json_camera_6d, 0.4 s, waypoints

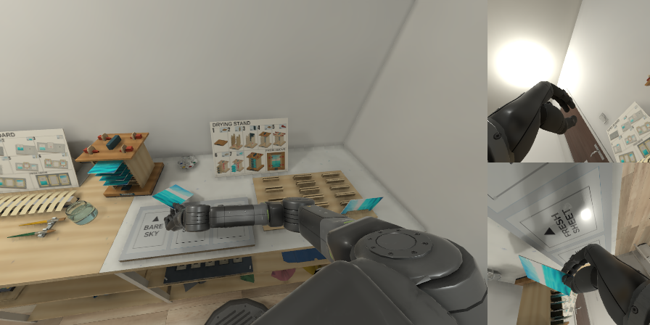R -271 176 641, -64 -40 65, -25 91 32, 0, tips 15 40 124, 23 53 125, 6 51 126, -11 43 56, -22 42 51. L -683 314 352, -63 -52 58, -12 80 59, 13, tips 15 -33 124, 24 -61 126, 6 -61 125, -10 -40 66, -22 -39 60. Base. Head -29 42. Camera 673, 0 -74 -67
{"right": {"position": [-0.271, 0.176, 0.641], "rotation": [0.727, -0.039, 0.686, -0.251, 0.914, 0.318], "gripper": 0.000, "thumb": [0.015, 0.040, 0.124], "index": [0.023, 0.053, 0.125], "middle": [0.006, 0.051, 0.126], "ring": [-0.011, 0.043, 0.056], "little": [-0.022, 0.042, 0.051]}, "left": {"position": [-0.683, 0.314, 0.352], "rotation": [0.765, -0.301, 0.569, -0.120, 0.802, 0.585], "gripper": 0.013, "thumb": [0.015, -0.033, 0.124], "index": [0.024, -0.061, 0.126], "middle": [0.006, -0.061, 0.125], "ring": [-0.010, -0.040, 0.066], "little": [-0.022, -0.039, 0.060]}, "base": [0.000, 0.000, 0.000], "head": [-0.500, 0.729]}

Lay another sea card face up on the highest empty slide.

{"right": {"position": [-0.271, 0.176, 0.640], "rotation": [0.727, -0.039, 0.686, -0.252, 0.913, 0.319], "gripper": 0.000, "thumb": [0.013, 0.053, 0.119], "index": [0.022, 0.048, 0.123], "middle": [0.005, 0.044, 0.122], "ring": [-0.011, 0.043, 0.055], "little": [-0.021, 0.041, 0.051]}, "left": {"position": [-0.683, 0.315, 0.352], "rotation": [0.765, -0.301, 0.569, -0.120, 0.802, 0.586], "gripper": 0.013, "thumb": [0.015, -0.032, 0.124], "index": [0.023, -0.061, 0.126], "middle": [0.006, -0.061, 0.125], "ring": [-0.010, -0.040, 0.066], "little": [-0.021, -0.039, 0.060]}, "base": [0.055, 0.074, 0.119], "head": [-0.499, 0.729]}
